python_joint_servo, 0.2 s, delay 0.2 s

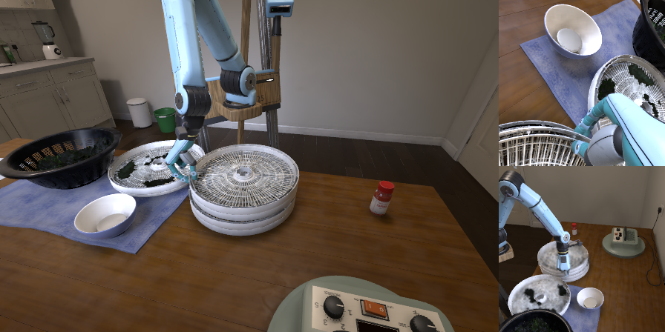R joints 68 30 28 127 120 -37 -50, 533 -404 89, 18 27 -95, -48 -82 -32, 5, tips 12 37 123, 18 56 124, 8 58 123, -10 43 56, -22 42 51. Torso joints 584. Camera 1125 -535 500, -73 42 -54, 51 86 -2
arm.servo_j([1.183, 0.522, 0.490, 2.220, 2.090, -0.638, -0.867])
arm.gripper.move(0.005)
arm.move_thumb(0.012, 0.037, 0.123)
arm.move_index(0.018, 0.056, 0.124)
arm.move_middle(0.008, 0.058, 0.123)
arm.move_ring(-0.010, 0.043, 0.056)
arm.move_little(-0.022, 0.042, 0.051)
torso.move(0.584)

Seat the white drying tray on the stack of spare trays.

arm.servo_j([1.182, 0.525, 0.488, 2.219, 2.088, -0.638, -0.866])
arm.gripper.move(0.007)
arm.move_thumb(0.012, 0.035, 0.123)
arm.move_index(0.018, 0.057, 0.124)
arm.move_middle(0.007, 0.059, 0.123)
arm.move_ring(-0.010, 0.043, 0.055)
arm.move_little(-0.021, 0.041, 0.051)
